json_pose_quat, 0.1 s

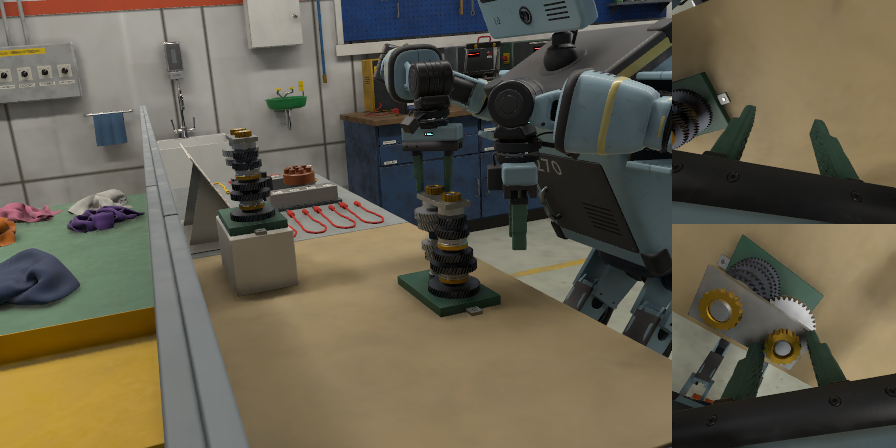R 439 24 222, 1 -1 -100, 74 -67 1, 46. L 439 310 188, 0 0 -100, 50 86 0, 60. Base. Camera 969 1089 475, -28 -93 -26, -95 31 -8
{"right": {"position": [0.439, 0.024, 0.222], "rotation": [0.004, 0.915, 0.404, 0.002], "gripper": 0.046}, "left": {"position": [0.439, 0.310, 0.188], "rotation": [0.002, 0.260, 0.966, 0.000], "gripper": 0.060}, "base": [0.000, 0.000, 0.000]}

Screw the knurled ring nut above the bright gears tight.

{"right": {"position": [0.438, 0.025, 0.222], "rotation": [0.004, 0.794, 0.608, 0.001]}, "left": {"position": [0.438, 0.310, 0.188]}}
